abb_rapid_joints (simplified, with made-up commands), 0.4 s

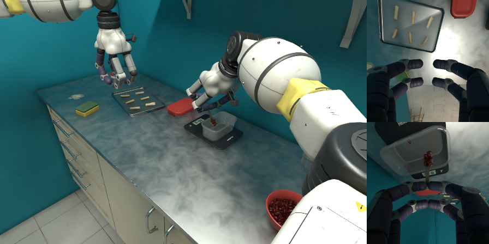R joints 96 10 -88 63 104 -63 -109, 909 114 127, 21 51 -83, -94 35 -2, 0, tips 30 -14 210, 29 12 210, -29 11 210, -29 -11 210. L joints 119 50 -108 94 108 -93 127, 713 443 169, 1 0 -100, -6 -100 0, 25, tips 29 26 211, 29 -25 210, -29 -25 210, -29 25 210. Torso joints 587. Camera 223 -358 577, 63 54 -55, 66 -75 3
T_ROB_R: MoveAbsJ [96.0,10.2,-88.5,62.5,103.7,-62.7,-109.1], v10, fine, tool0;
T_ROB_R: g_MoveTo 0.1;
T_ROB_R: Set_thumb [29.5,-14.0,210.3];
T_ROB_R: Set_index [29.5,11.7,210.2];
T_ROB_R: Set_middle [-29.5,10.7,210.0];
T_ROB_R: Set_ring [-29.5,-11.0,209.9];
T_ROB_L: MoveAbsJ [118.6,50.5,-108.1,93.9,108.0,-92.9,127.4], v10, fine, tool0;
T_ROB_L: g_MoveTo 25.2;
T_ROB_L: Set_thumb [29.5,25.6,210.6];
T_ROB_L: Set_index [29.5,-25.2,210.2];
T_ROB_L: Set_middle [-29.5,-25.2,210.3];
T_ROB_L: Set_ring [-29.5,25.2,210.3];
Set_torso [586.6];

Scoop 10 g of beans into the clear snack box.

T_ROB_R: MoveAbsJ [88.1,21.6,-82.2,75.9,103.3,-47.9,-111.5], v150, fine, tool0;
T_ROB_R: g_MoveTo 0.0;
T_ROB_R: Set_thumb [29.5,-12.2,208.8];
T_ROB_R: Set_index [29.5,8.5,208.6];
T_ROB_R: Set_middle [-29.5,7.2,208.5];
T_ROB_R: Set_ring [-29.5,-6.9,207.8];
T_ROB_L: MoveAbsJ [118.6,50.4,-108.2,93.8,108.1,-93.0,127.3], v10, fine, tool0;
T_ROB_L: g_MoveTo 25.4;
T_ROB_L: Set_thumb [29.5,25.4,210.9];
T_ROB_L: Set_index [29.5,-25.3,210.3];
T_ROB_L: Set_middle [-29.5,-26.3,210.4];
T_ROB_L: Set_ring [-29.5,26.2,210.4];
